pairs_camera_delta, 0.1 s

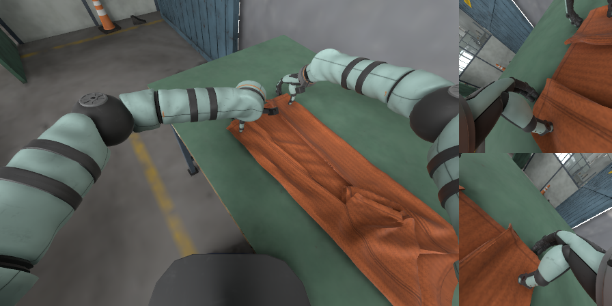R 210 -214 672, 0 53 85, -50 -73 46, 52, tips 13 6 104, 18 69 105, 4 72 105. L 28 -107 605, 0 53 85, 28 81 -51, 54, tips 13 -5 105, 18 -71 105, 3 -71 105. Base. Head 0 45. Camera 469, 0 -53 -85

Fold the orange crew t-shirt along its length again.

R: position x=+0 y=+1 z=+3 rotation rx=+0.2 ry=-0.2 rz=+0.1 grip=-23 thumb thumb_x=+1 thumb_y=+17 thumb_z=-1 index index_x=+0 index_y=-9 index_z=-1 middle middle_x=+0 middle_y=-5 middle_z=-1 | L: position x=-1 y=+2 z=+4 rotation rx=+0.4 ry=-0.2 rz=+0.1 grip=-21 thumb thumb_x=+0 thumb_y=-10 thumb_z=+0 index index_x=+0 index_y=+6 index_z=+0 middle middle_x=+0 middle_y=+4 middle_z=-1 | base forward=+0 left=+0 turn_left=+0.0 | head pan=+0.0 tilt=-0.1
